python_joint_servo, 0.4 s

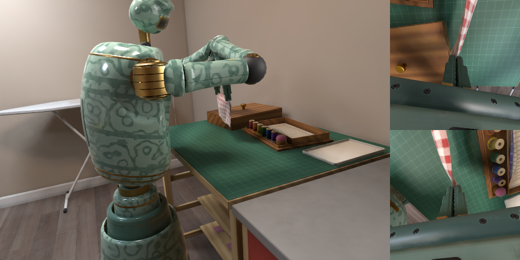R joints 102 2 -74 97 138 -137 63, 435 49 979, 8 -2 -100, 99 -13 8, 2. L joints 94 57 -63 118 144 -137 14, 463 265 977, 6 -1 -100, -99 13 -6, 2. Torso joints 229. Base. Camera 24 -1026 1164, 22 94 -26, 96 -25 -8
right.servo_j([1.774, 0.037, -1.293, 1.696, 2.410, -2.393, 1.106])
right.gripper.move(0.002)
left.servo_j([1.634, 0.991, -1.101, 2.058, 2.505, -2.391, 0.243])
left.gripper.move(0.002)
torso.move(0.229)
base.move(0.000, 0.000, 0.000)

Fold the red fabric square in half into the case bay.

right.servo_j([1.775, 0.162, -1.285, 1.732, 2.379, -2.397, 0.957])
right.gripper.move(0.001)
left.servo_j([1.661, 0.857, -1.129, 2.002, 2.422, -2.361, 0.326])
left.gripper.move(0.000)
base.move(0.000, 0.000, -0.001)
